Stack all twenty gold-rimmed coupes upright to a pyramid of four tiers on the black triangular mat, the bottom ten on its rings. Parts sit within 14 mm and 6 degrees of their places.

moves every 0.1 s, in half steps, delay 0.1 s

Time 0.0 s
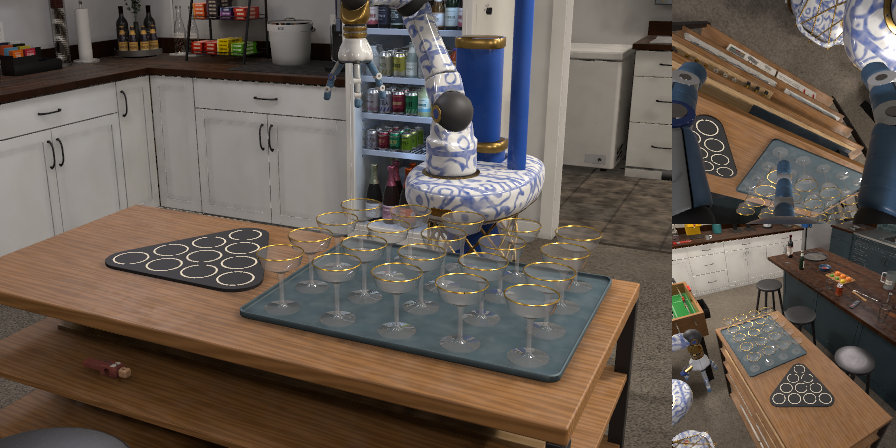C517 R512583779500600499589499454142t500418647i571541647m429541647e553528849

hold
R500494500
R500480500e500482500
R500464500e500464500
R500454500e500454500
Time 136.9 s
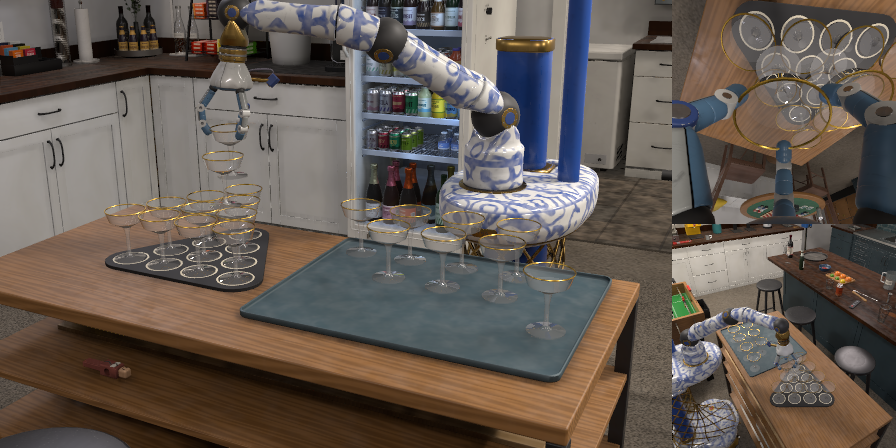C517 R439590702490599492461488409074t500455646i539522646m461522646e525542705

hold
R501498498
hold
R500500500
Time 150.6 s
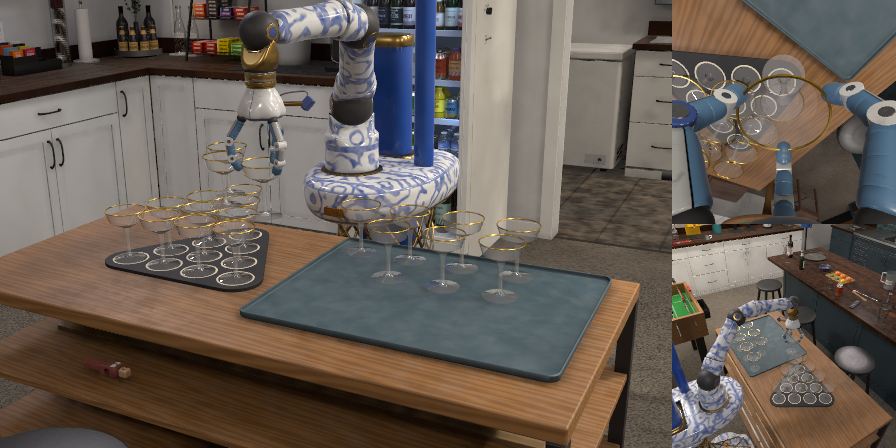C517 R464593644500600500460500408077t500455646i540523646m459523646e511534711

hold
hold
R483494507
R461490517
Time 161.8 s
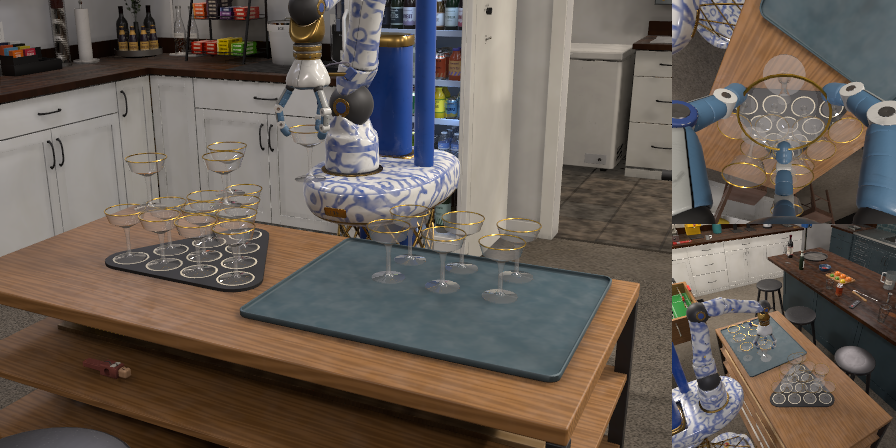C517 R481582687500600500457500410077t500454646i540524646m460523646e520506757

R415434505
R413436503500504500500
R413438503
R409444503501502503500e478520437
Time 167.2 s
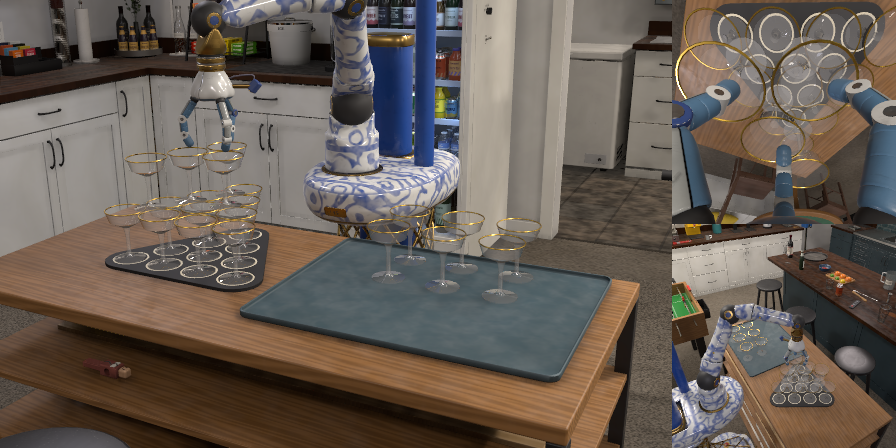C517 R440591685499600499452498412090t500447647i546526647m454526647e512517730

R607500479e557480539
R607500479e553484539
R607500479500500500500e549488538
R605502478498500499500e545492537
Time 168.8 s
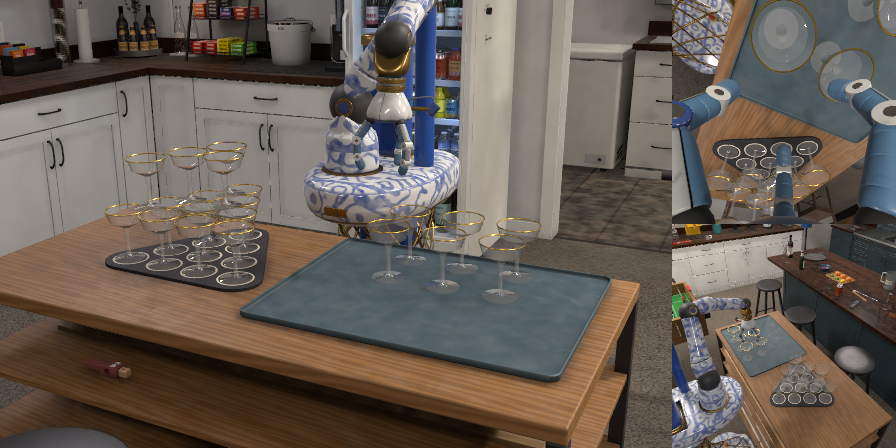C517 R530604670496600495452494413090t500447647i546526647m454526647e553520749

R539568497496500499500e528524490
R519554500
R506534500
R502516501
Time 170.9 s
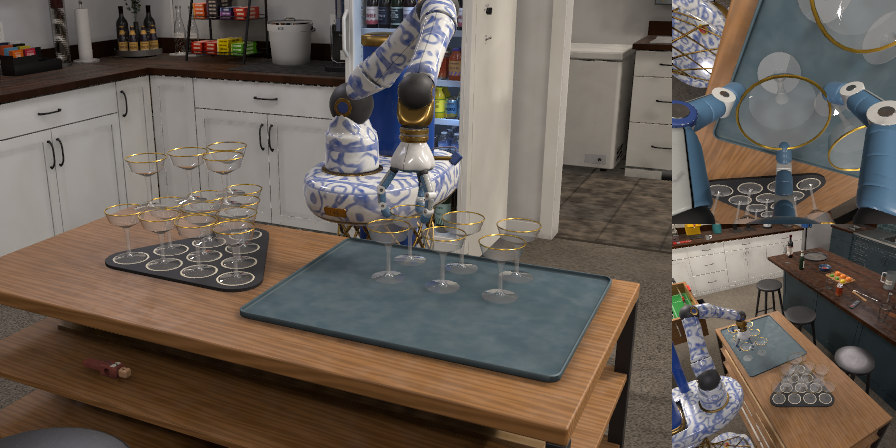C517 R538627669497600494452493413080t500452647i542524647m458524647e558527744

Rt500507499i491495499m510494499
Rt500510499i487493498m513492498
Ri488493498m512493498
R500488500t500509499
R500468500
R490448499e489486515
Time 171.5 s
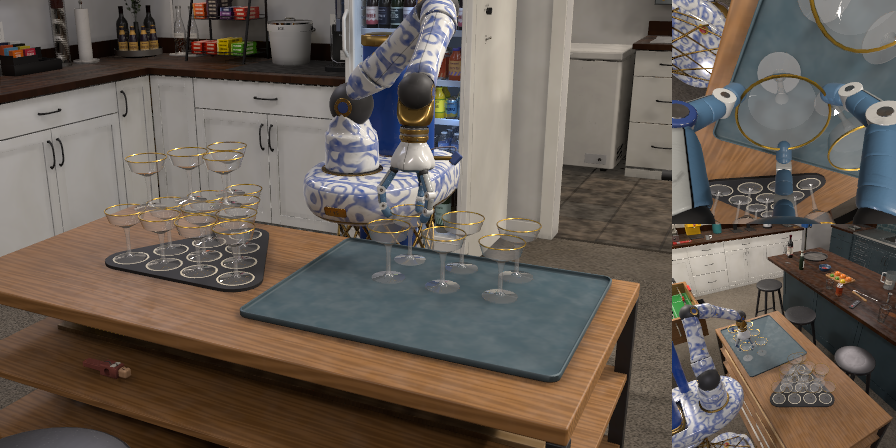C517 R538625669497600494452493413077t500453646i540523647m460523646e558526745

R473434498e481480513
R451430495e471476506
R428430490502500501500
R408438486
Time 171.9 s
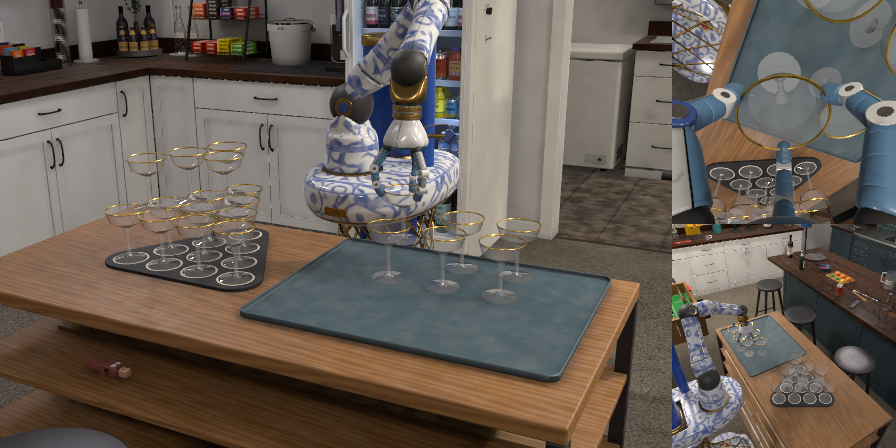C517 R530611668497600493452493413077t500453646i540523647m460523646e552521746

R398450485
R393458486
R394462484e461498465
R394466484
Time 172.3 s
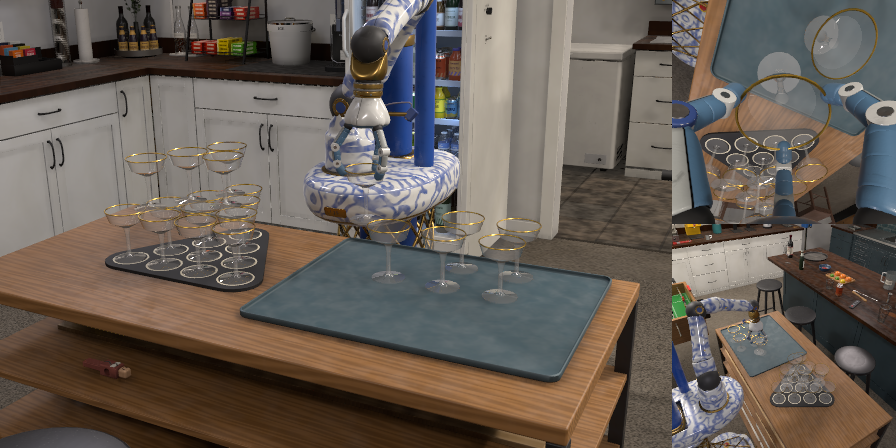C517 R508601665497600494452493412077t500453646i540523646m460523646e541518740

R394468484
R392470483
R392470483
R392470483e448516451
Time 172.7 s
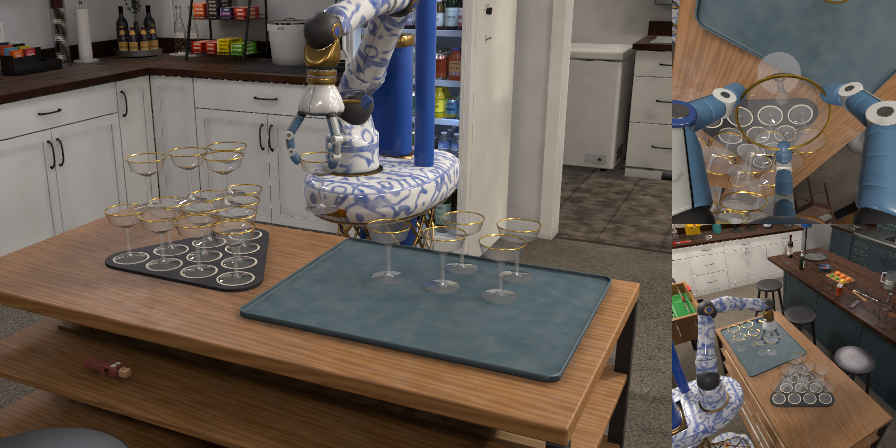C517 R485594661497600494452493412077t500453646i540523646m460523646e530519731

R391472485i489492498
R391474485
R391474487
R390474489499500502500
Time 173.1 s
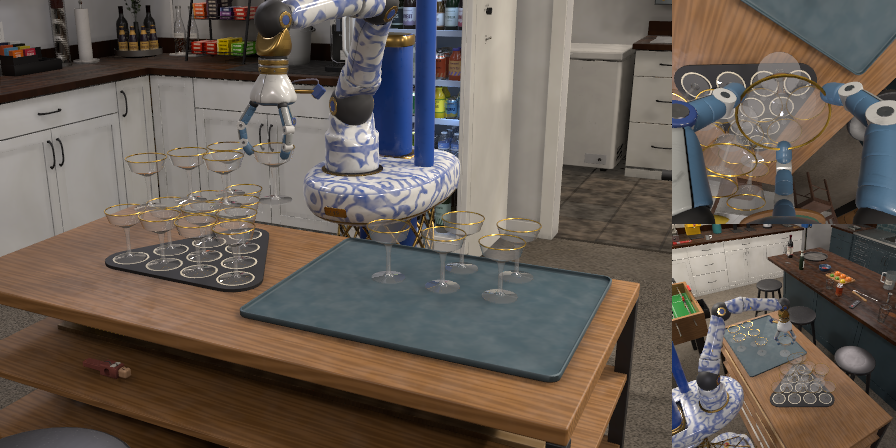C517 R462588658497600494452493412077t500453646i540522646m461523646e516524721

R390476491
R389484499500500500500e418536468
R389496514e419534477
R399508529e433522492
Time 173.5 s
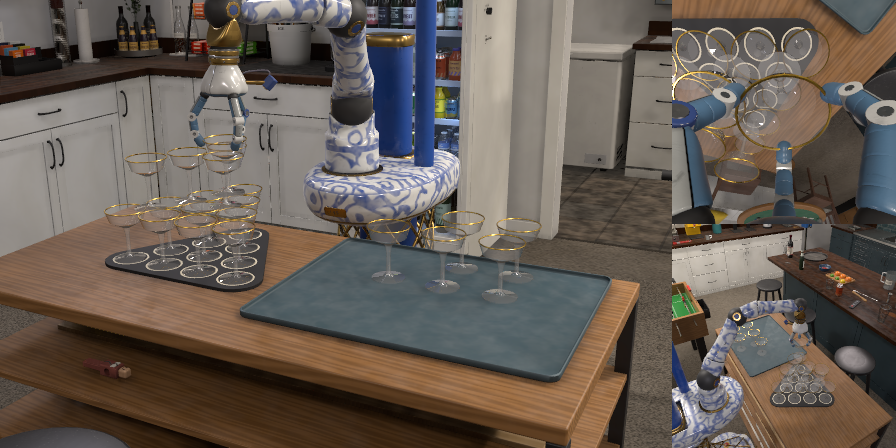C517 R438584657497600495452494412077t500453646i540522646m461523646e498531714

R414520542
R437528541
R461532530
R483526516
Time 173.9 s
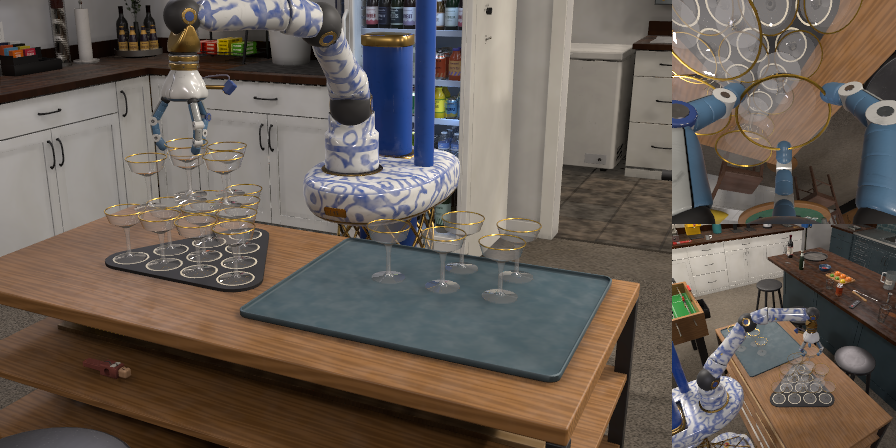C517 R421589665498600494452493412077t500453646i540522646m461523646e490533714

R494512506m510492498
hold
hold
hold
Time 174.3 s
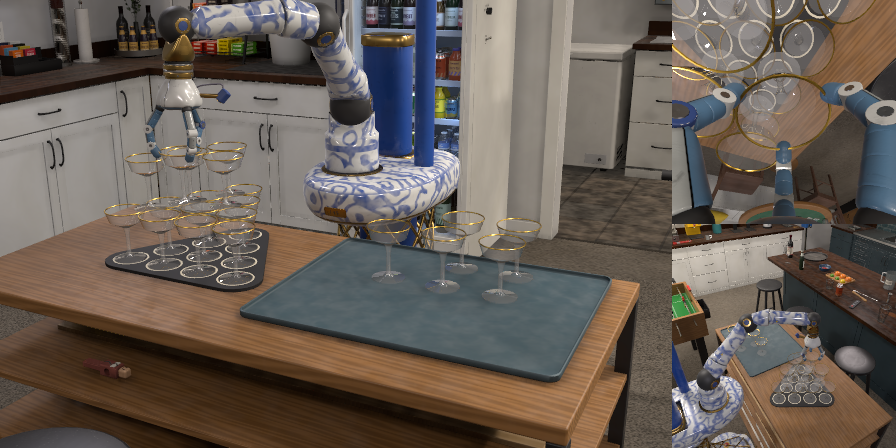C517 R420592666497600494452493412077t500453646i540522647m460522646e490533714

R500500500
R500504500
R500510500
R500510500
R499510502
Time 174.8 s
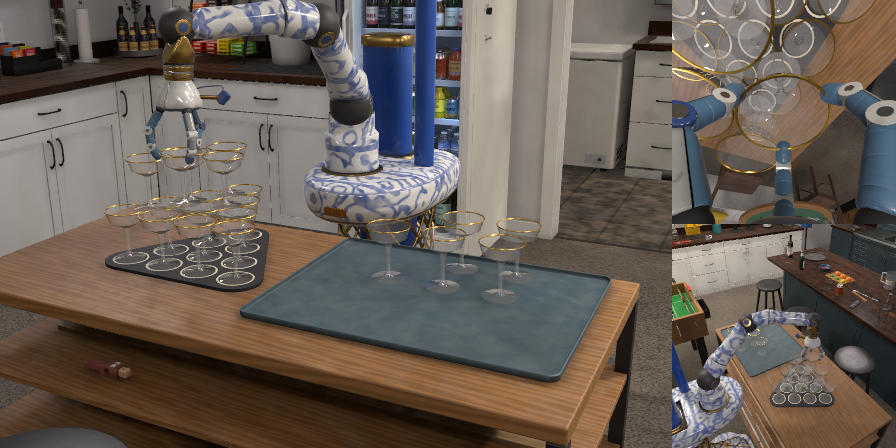C517 R419593666497600494452493412077t500453646i540522647m460522646e490533714

R499510502
R500510500
R500510500
R500510500
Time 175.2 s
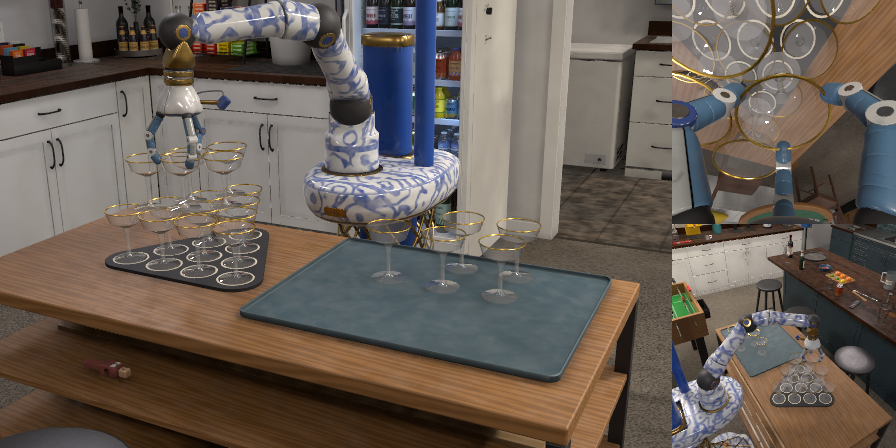C517 R419596666497600494452493412077t500453646i540522647m460522646e490534713

R500508500
R500506500
R500504500
hold
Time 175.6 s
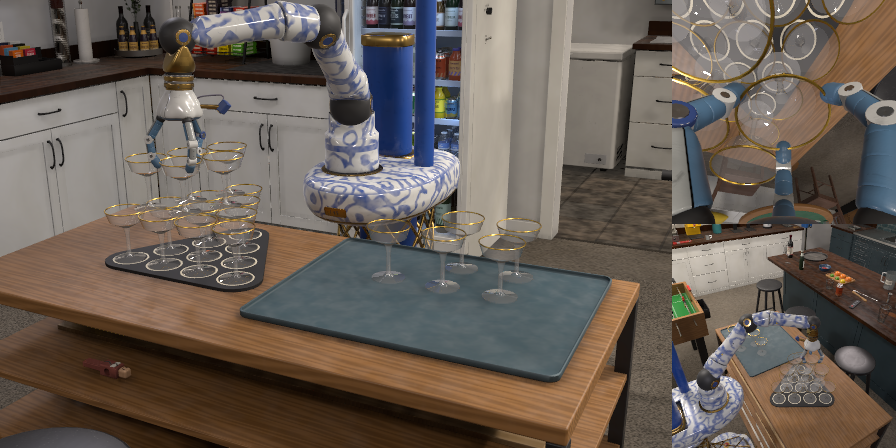C517 R419598666497600494452493412077t500453646i540522647m460522646e490534713

hold
Rt500507499i492493499m509494499
Rt500503500i497497500m503498500
Rt500499500i500501500m499500500
Rt500499500i501501500m499501500
Rt500499500i501501500m499501500
Rt500498500i502501500m498501500
Rt500495500i505503500m495503500
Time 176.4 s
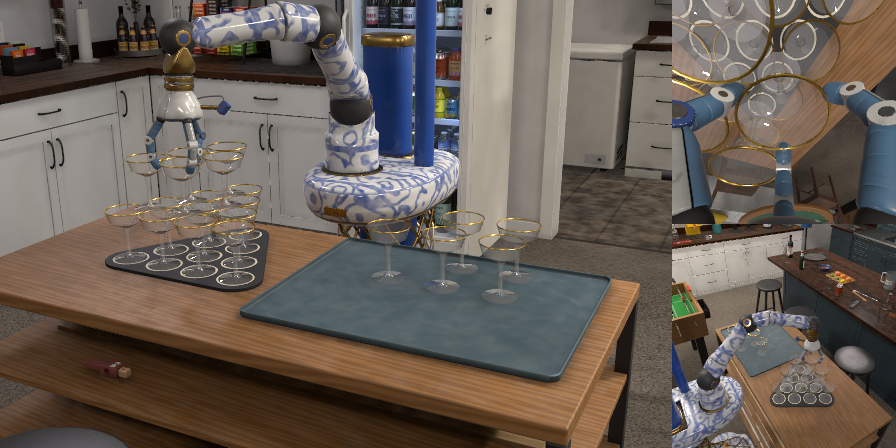C517 R419598666497600494452493412081t500451647i542524647m458523647e491534713

hold
Rt500498500i503502500m497502500
hold
R501498503
R501484503
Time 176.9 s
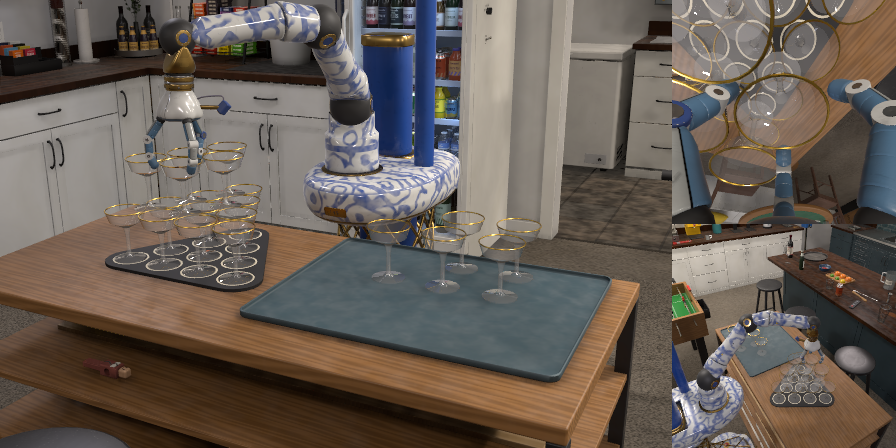C517 R419598666497600494452493412090t500446647i546526647m454526647e491534713

R501466503
R508462500
R518470497
R538482491e531492501
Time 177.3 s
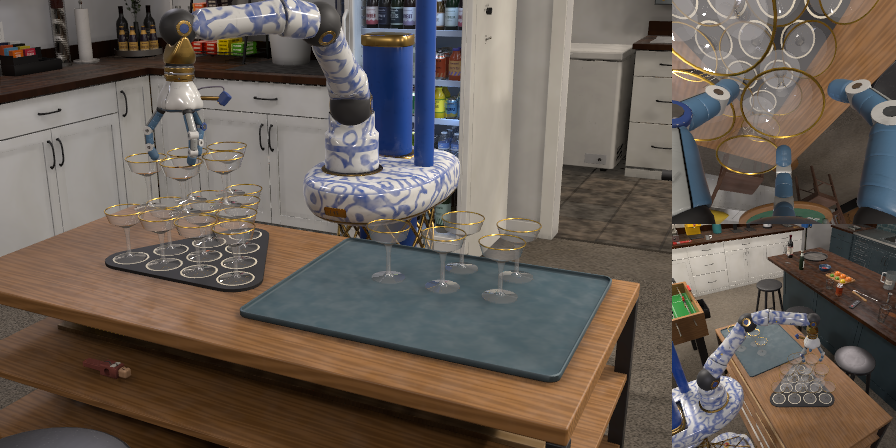C517 R421591666497600494452493412090t500447647i546526647m454526647e491532715

R562492488
R584498484503500499500
R598500482
R605502480
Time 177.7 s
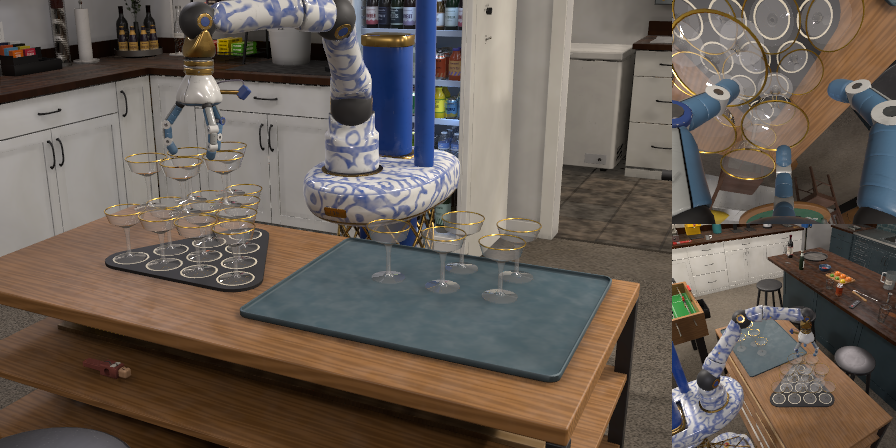C517 R435590663497600494452494412090t500447647i546526647m454526647e504527717

R607502479503500499500e571486515
R606502481e567490514
R607502479e560492516
R606504481503500499500e555494517
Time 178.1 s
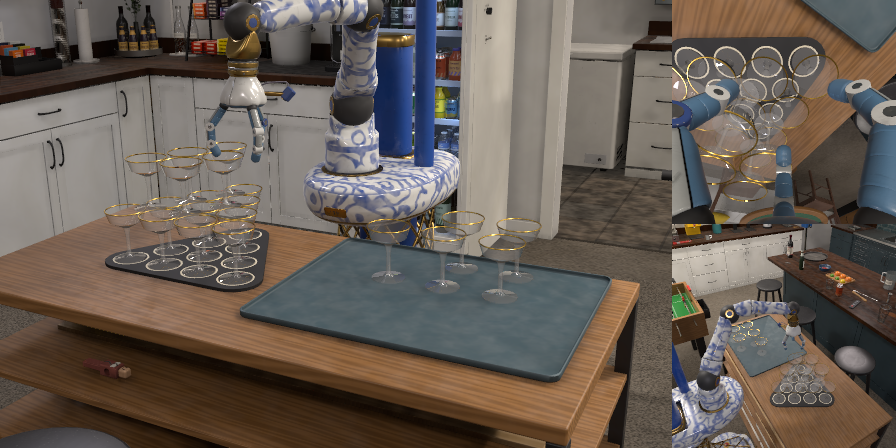C517 R458591659497600496452495412090t500447647i546526647m454526647e519524721

R606506481e552498514
R605510478503500497500e548500513
R605512478e547504510
R603518479e547508510
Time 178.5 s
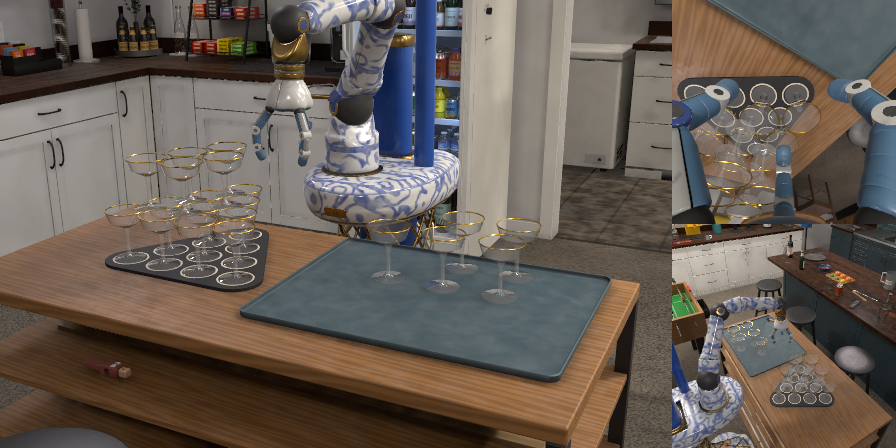C517 R482592654498600497452497412090t500447647i546526647m454526647e530524724

R603522479e544512507
R600532481501500498500e543516503
R596544479
R593552478503500499500
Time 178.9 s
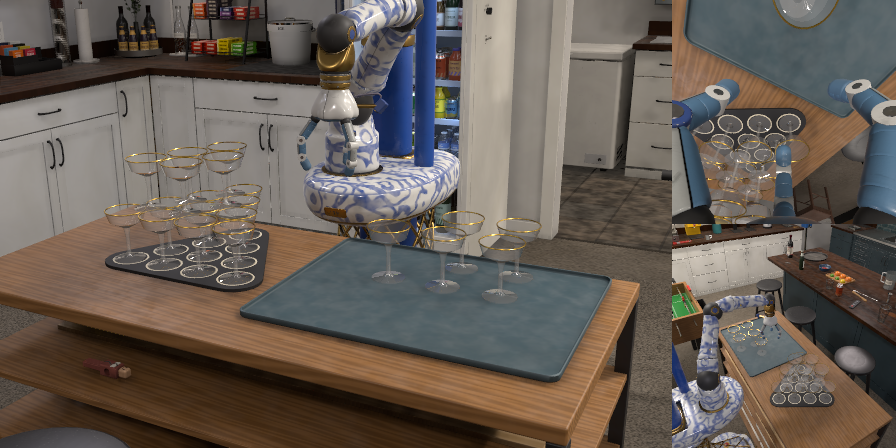C517 R503598650498600498452498412090t500447647i546526647m454526647e540528725

R589556477
R575562481501500498500
R557568484
R536560490501500498500e521530486
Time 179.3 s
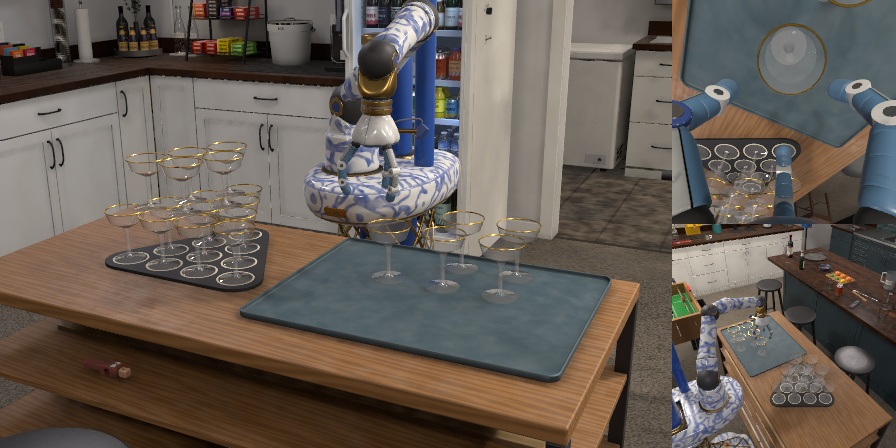C517 R521611646499600500452499412090t500447647i546526647m454526647e547535722

R519546493501498498500e514524488
R507524498
R500508500
hold
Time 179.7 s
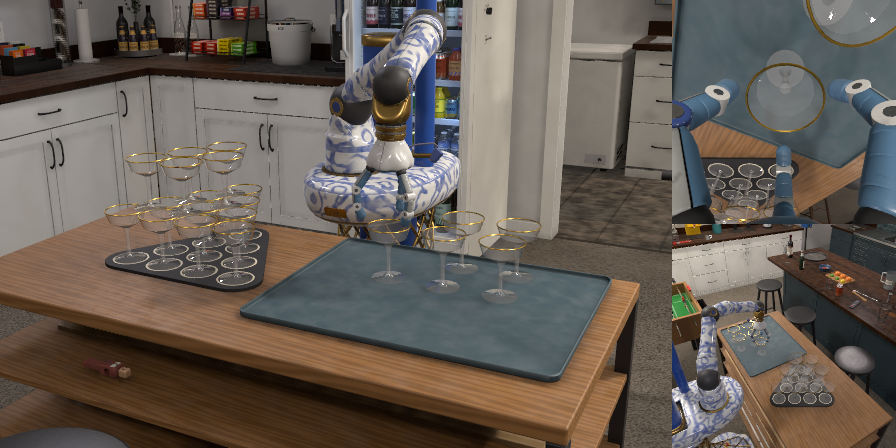C517 R525620645500600501452500412090t500447647i546526647m454526647e549538720

hold
R501514498t500498500i502501500m498502500
R501530498i503502500m497502500
R499530497t500498500
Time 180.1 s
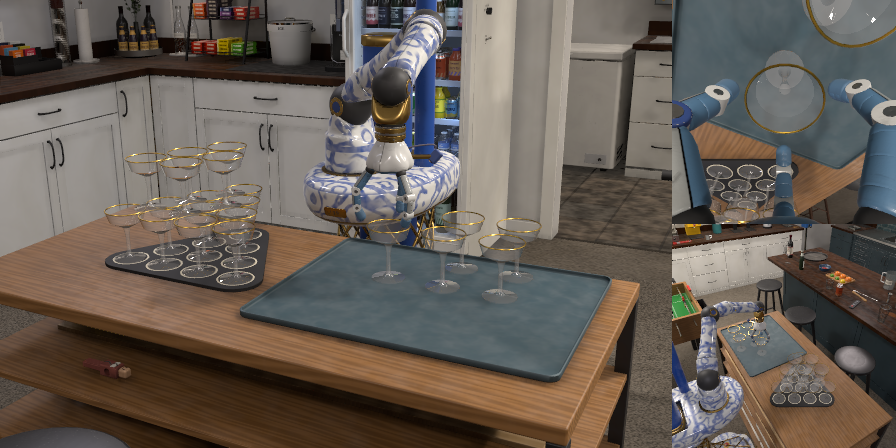C517 R525622645500600500452500412092t500446647i547527647m453527647e549539719

R498522499
R500514500
R500508500
hold
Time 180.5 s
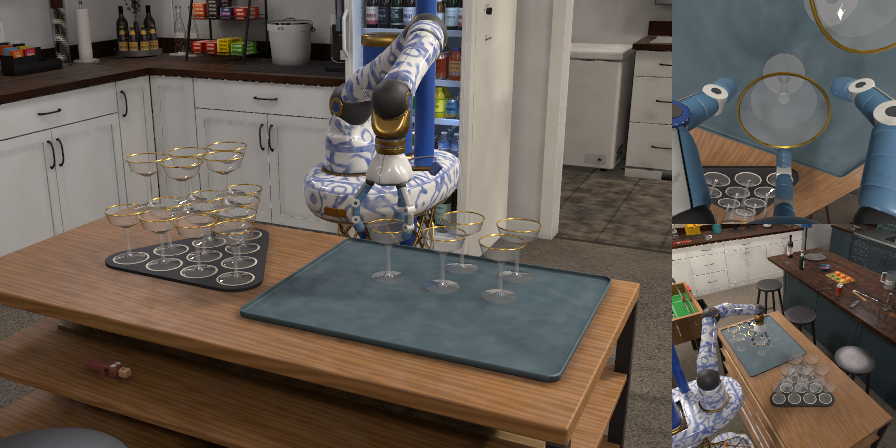C517 R525626644500600500452500412096t500444647i549528647m452528647e549540719

hold
hold
Rt500506500i495497500m505497500
Rt500512500i491495500m510494500
Rt500512500i490494500m510494500
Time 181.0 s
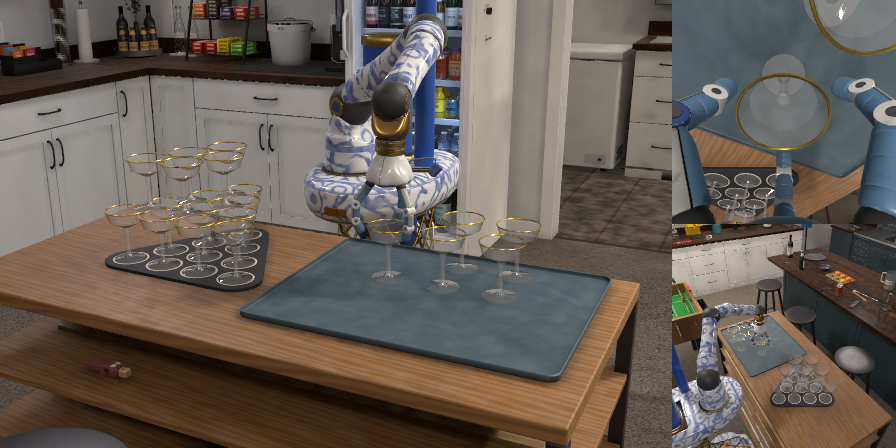C517 R525627644500600500452500412090t500448647i546527647m454527647e549540719

Rt500501500i497498500m503498500
Rt500502499i495497499m505497499
Rt500507498i489494498m511494498
Rt500510499i487493498m513493498
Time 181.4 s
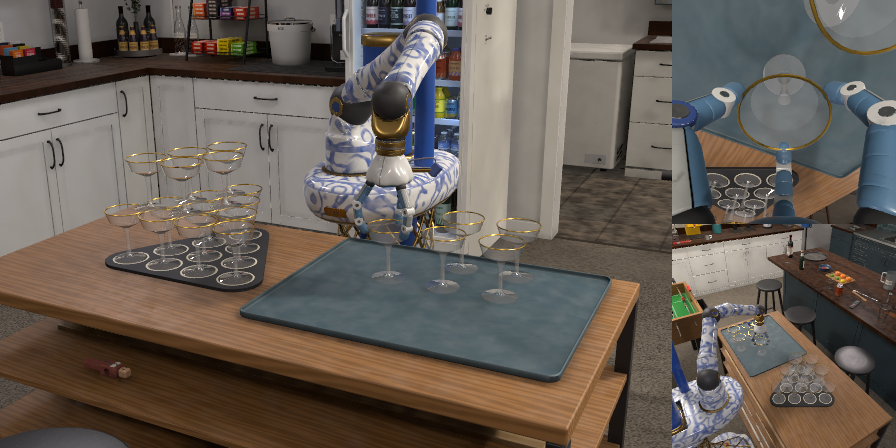C517 R525627644500600500452500412079t500453646i541523647m459523646e549540719

Rt500509499
R500488500
R499468502
R489444503
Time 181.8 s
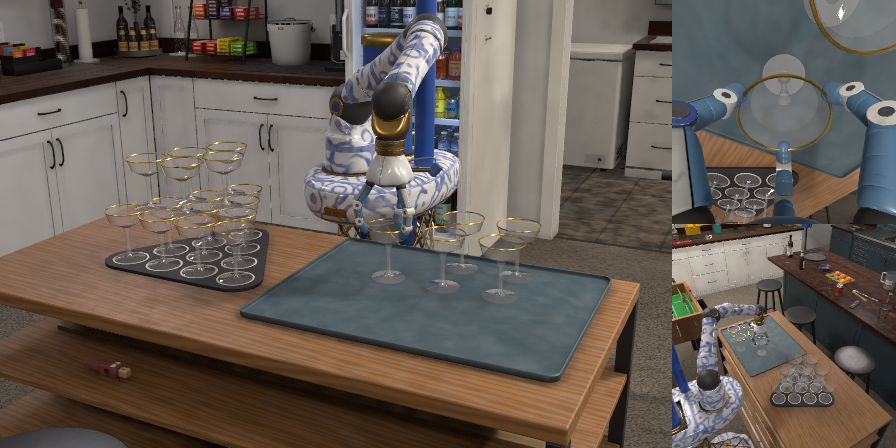C517 R525625644500600500452500412077t500454646i540523646m460523646e549539719

R471426506e482474511
R448422507e475472507
R426426509e464472501
R409436510e454474498
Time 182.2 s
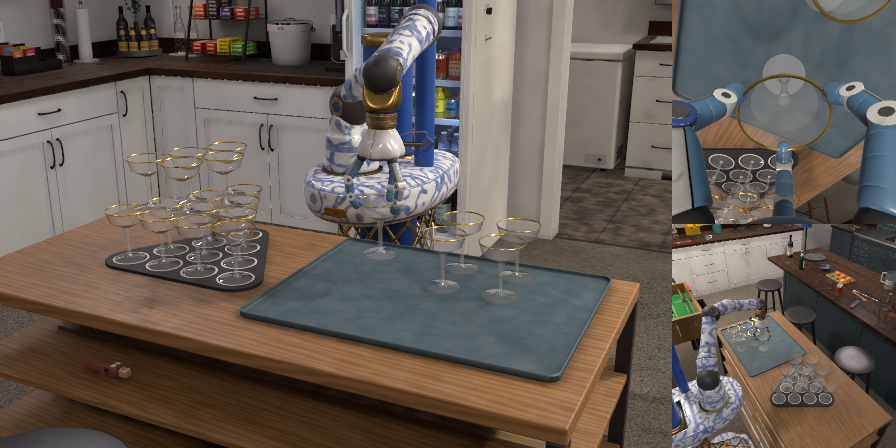C517 R517610645500600500452500412077t500454646i540523646m460523646e543533721

R402446514e452480493
R397452514
R395456514500502500500
R395460514
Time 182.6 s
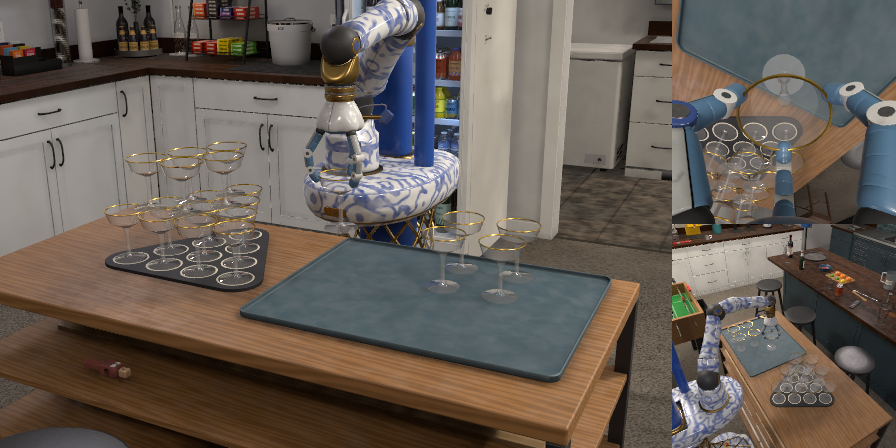C517 R496598648500600500452500412077t500454646i540523646m460523646e532529720

R395460514
R393460515502500501500e443504480
R393462515
R393468513
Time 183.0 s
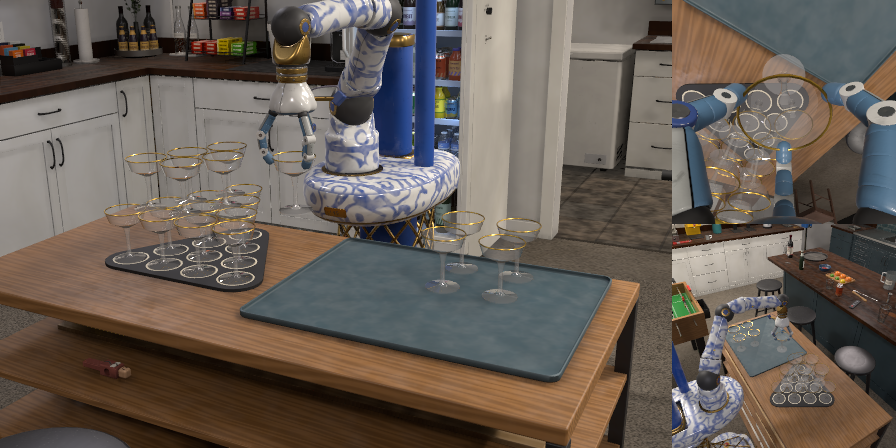C517 R473590651500600500452500412077t500454646i540523646m460523646e519529716

R393474515i489492498m511493498
R395490516
R404512512
R424528508e455526482
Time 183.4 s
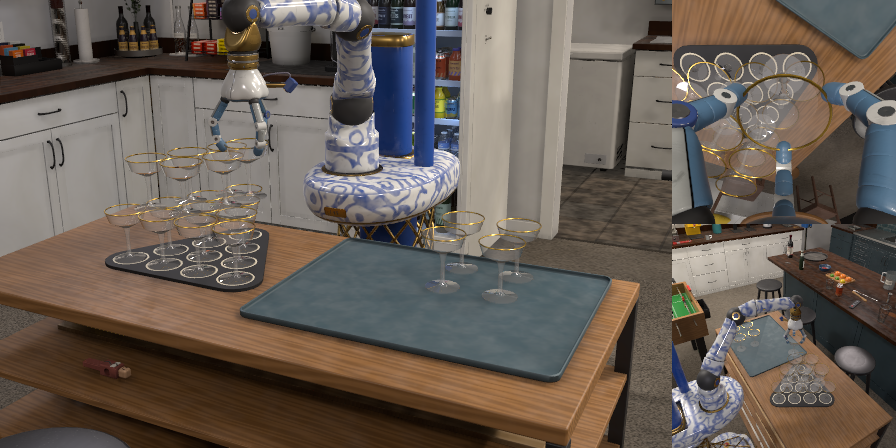C517 R450586654500600500452501412077t500454646i541523646m460523646e503532712

R450532506
R476526503
R491512501
hold
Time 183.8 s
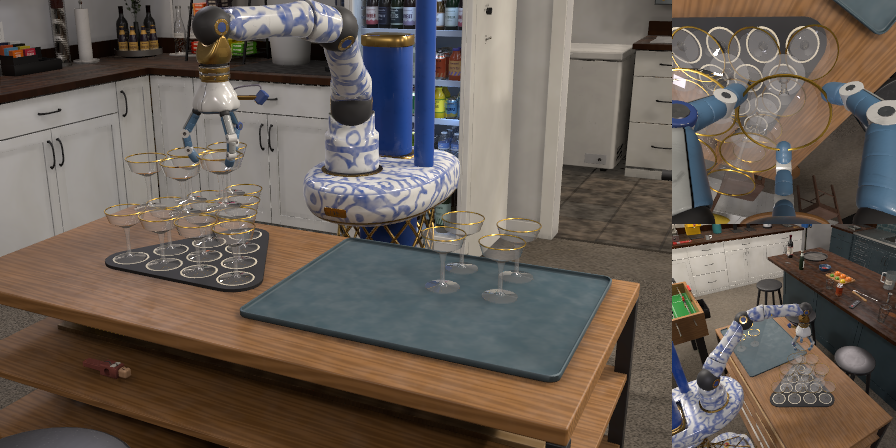C517 R440592655500600500452500412077t500454646i541523646m460523646e500535710

hold
hold
R502500501
R499506502
R499508504
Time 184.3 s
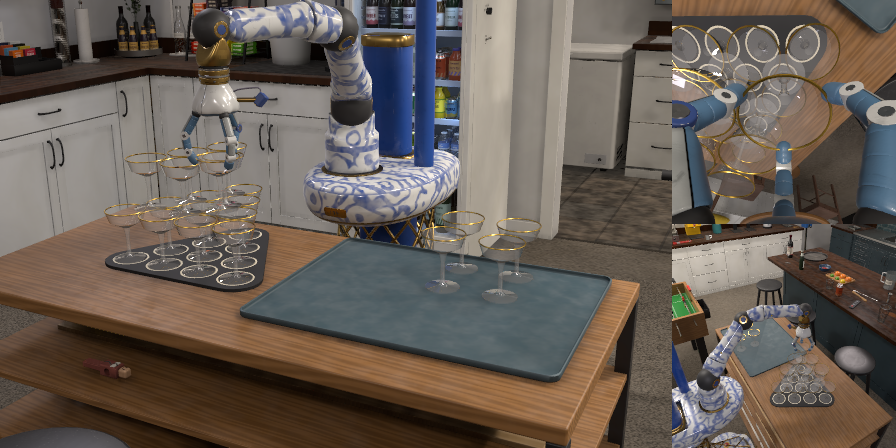C517 R440593655500600500452500412077t500454646i541523646m460523646e500535710

R499510504
R499510502
R500510500
R500510500
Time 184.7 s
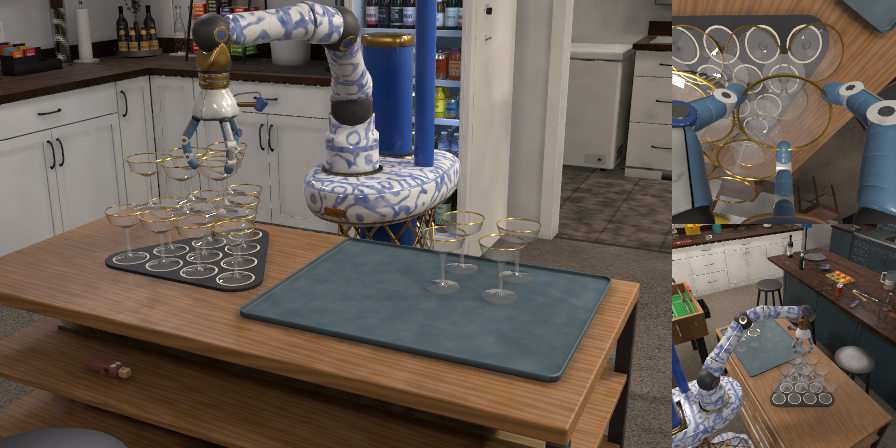C517 R440596655500600500452500412077t500454646i541523646m460523646e500535710

R500510500
R500508500
R500506500
hold
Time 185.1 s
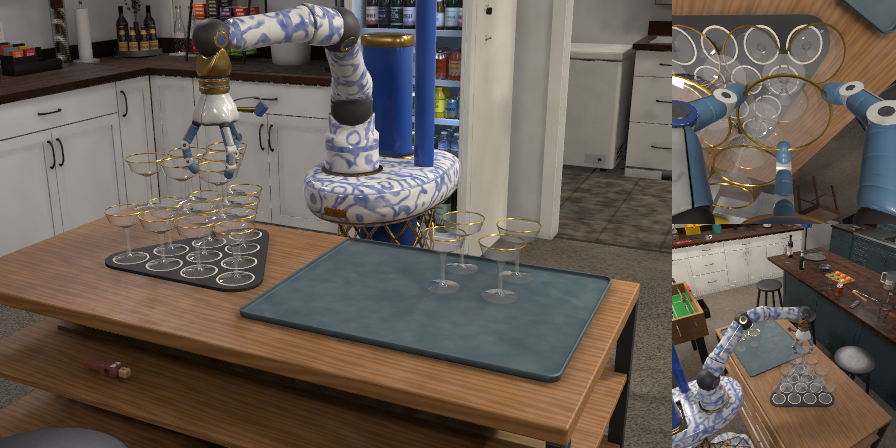C517 R440598655500600500452500412077t500454646i541523646m460523646e501535710

Rm510492498
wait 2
R499500502t500505499i494496499m506496499
Rt500501500i499500500m501500500
Rt500499500i501500500m499501500
Rt500499500i501501500m499501500
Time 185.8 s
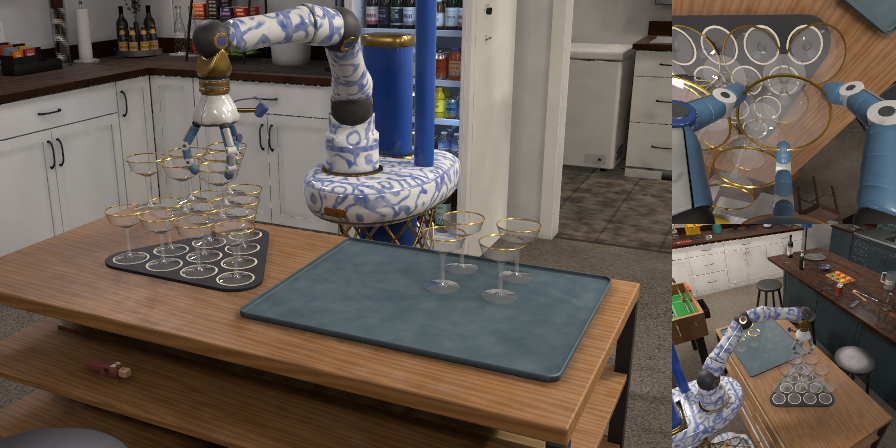C517 R440598655500600500452500412081t500452646i542524646m458523646e501535710

Rt500498500i502501500m498501500
Rt500498500i502501500m498501500
Rt500495500i504502500m496503500
Rt500496500i503502500
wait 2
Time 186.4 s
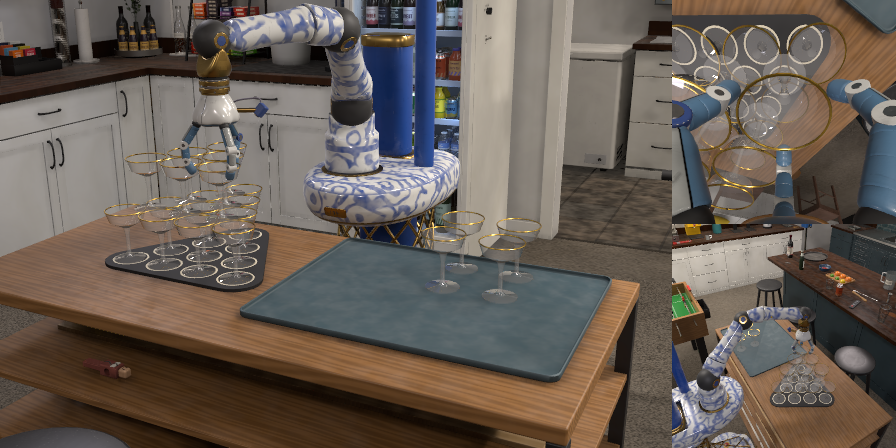C517 R440598655500600500452500412089t500447646i546526646m455526646e501535710

R500492500
R500476500
R506466500
R520470498500502500500
R540482491500504500500
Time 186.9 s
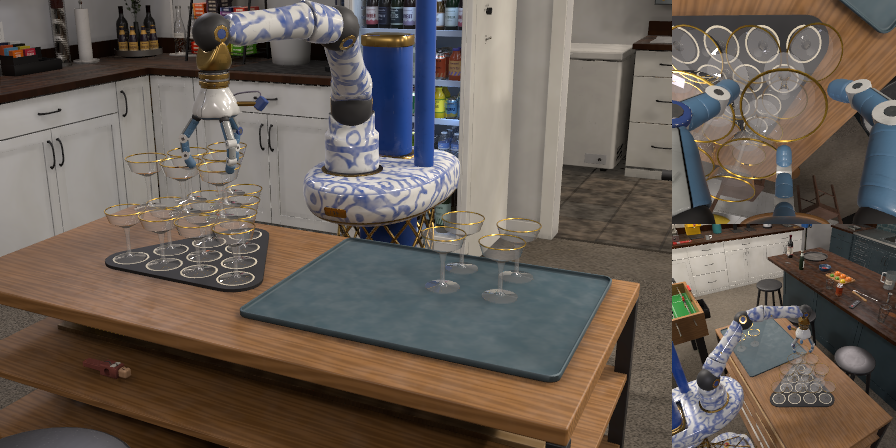C517 R441593655500600500452500412090t500447646i546526646m455526646e501534711

R563492486500506500500e547490504
R584496480497506501500e561488506
R599500478497508501500e567488512
R608500477499508502500e567490514
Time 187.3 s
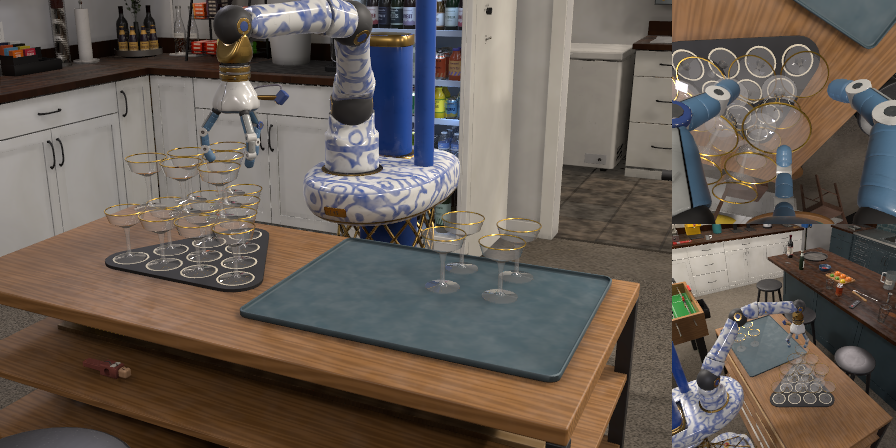C517 R456591652499600499448498415090t500447646i546526646m455526646e513531713

R610500477500508500500e562494515
R608500477498510499500e559496514
R608502475498510499500e557500513
R608502475497508501500e553504512
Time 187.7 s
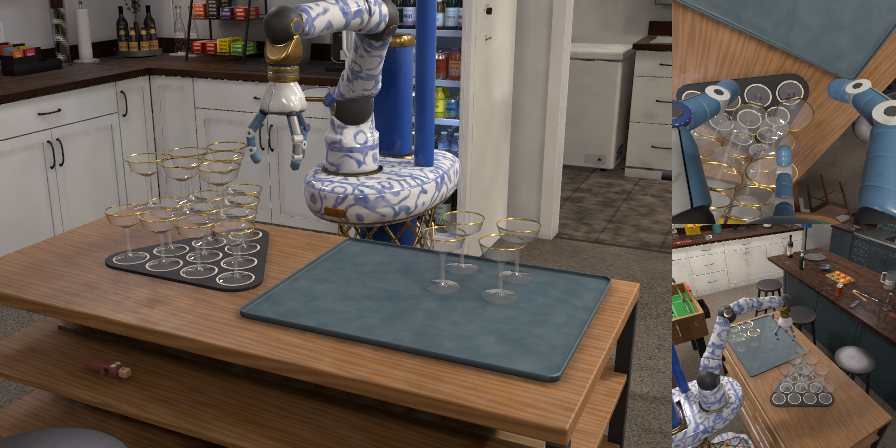C517 R479591647498600498442497419090t500447646i546526646m455526646e527530716

R608504475499508502500e549508511
R608504477498508499500e546512508
R608506477498508499500e544516505
R608512475498508499500e543520503
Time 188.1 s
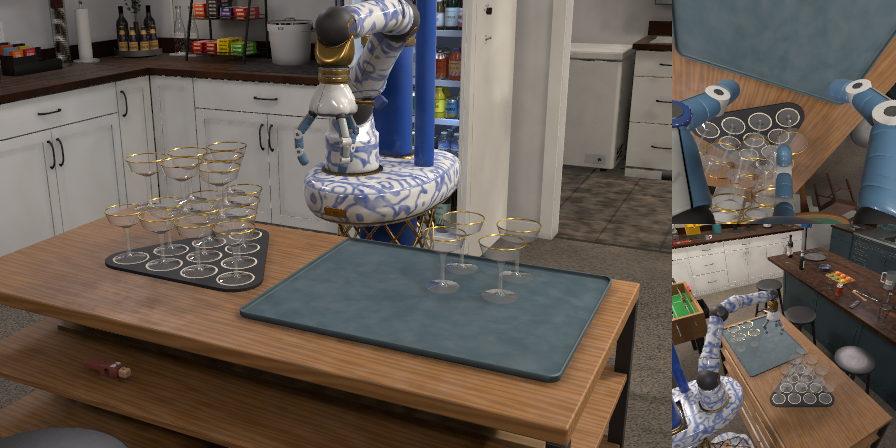C517 R503592641497600497437496422090t500447646i546526646m455526646e537533718

R606514474498510499500e540522500
R606522476498510499500e539528497
R603532477498508499500
R599544478497508501500
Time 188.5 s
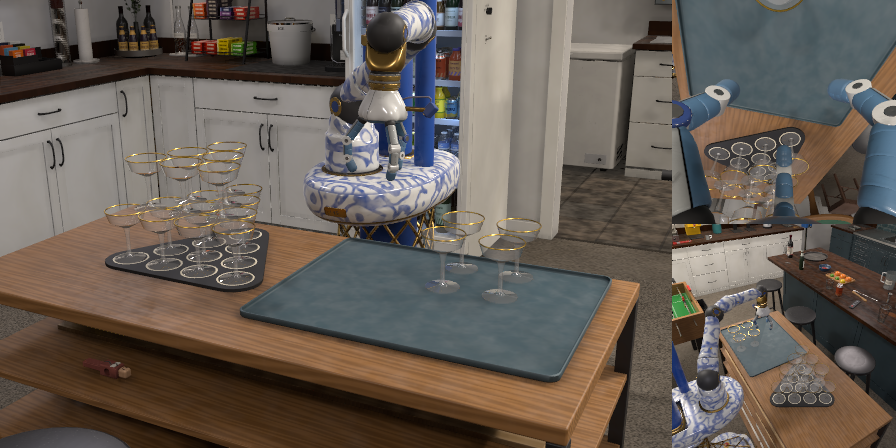C517 R526596636496600497432495427090t500447646i546526646m455526646e546539718

R594552479497508501500
R585560482498508499500
R569568486498508499500
R549568490496506499500
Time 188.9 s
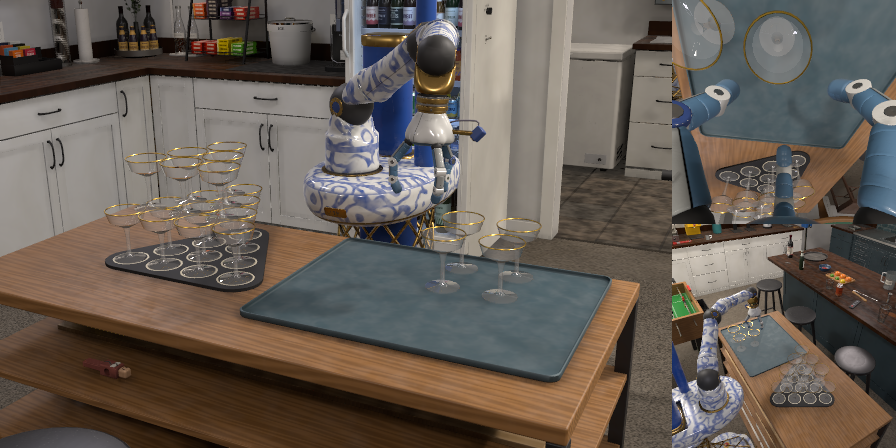C517 R545608632495600497427494432090t500447646i546526646m455526646e552548715

R529556494498504499500e523530499
R513536500498502499500
R503516499
hold
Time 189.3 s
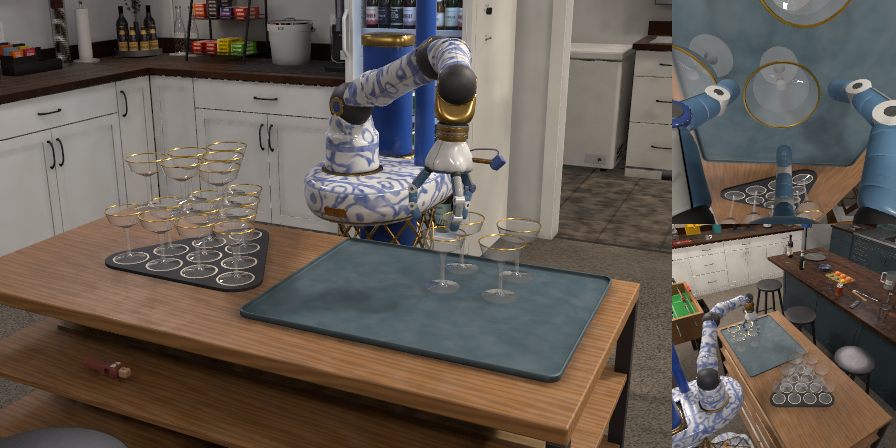C517 R551619631495600496425493434090t500447646i546526646m455526646e556552715

R500498500
hold
R499506502t500497500i503502500m497502500
R497520501
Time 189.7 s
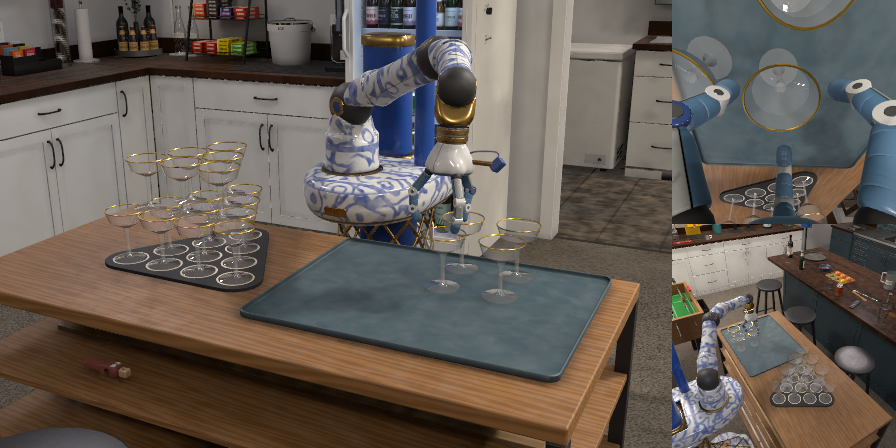C517 R551619631495600495425493434091t500446646i546526646m454527646e556552715

R497532501
R498532499
R498524499
R498516499
